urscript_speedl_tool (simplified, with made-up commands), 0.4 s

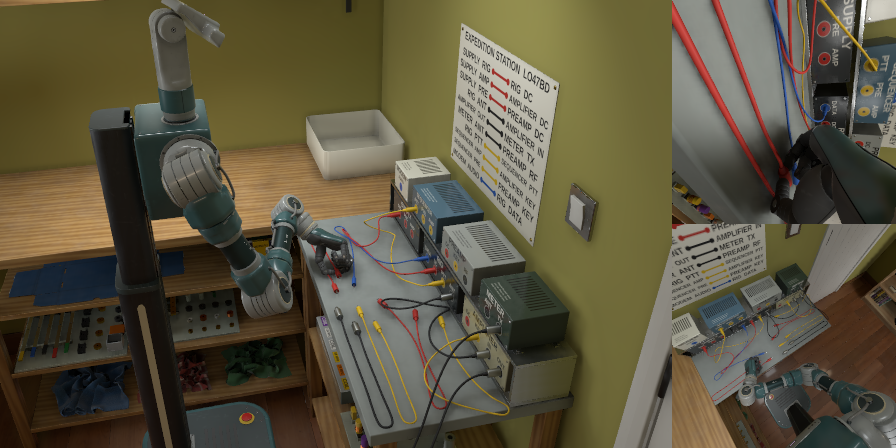R -7 1030 1470, 20 74 -64, 96 0 29, 2, tips 17 34 106, 18 59 107, 7 43 73, -10 40 65, -21 39 59. Base. Camera 1031, -1 51 86, 100 1 0

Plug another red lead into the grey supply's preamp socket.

speedl(in_tool([-0.005, 0.001, -0.007, 0.00, 0.00, 0.00]), a=5)
rq_move(255)
set_thumb([0.002, 0.018, -0.014])
set_index([0.005, -0.016, -0.013])
set_middle([0.000, 0.000, -0.006])
set_ring([0.000, 0.000, -0.007])
set_little([0.001, 0.002, -0.006])
set_base([0.000, 0.000, 0.000])
